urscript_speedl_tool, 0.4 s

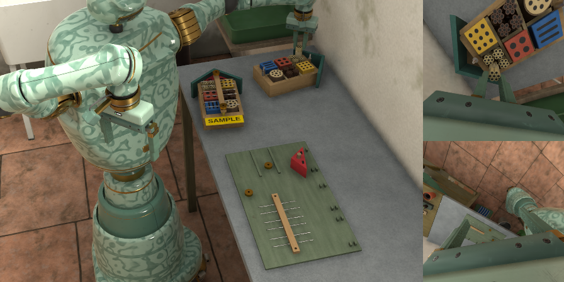R -189 806 886, 0 100 1, -87 -1 49, 110. L 317 1148 1821, 0 100 0, -93 0 37, 24. Base. Camera 1262, -1 67 74, 100 2 0

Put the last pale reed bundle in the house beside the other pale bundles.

speedl(in_tool([0.000, 0.000, 0.000, 0.00, 0.00, 0.00]), a=5) # right
rq_move(0) # right
speedl(in_tool([-0.001, 0.000, 0.025, 0.00, 0.00, 0.00]), a=5) # left
rq_move(209) # left
set_base([0.000, 0.000, 0.000])
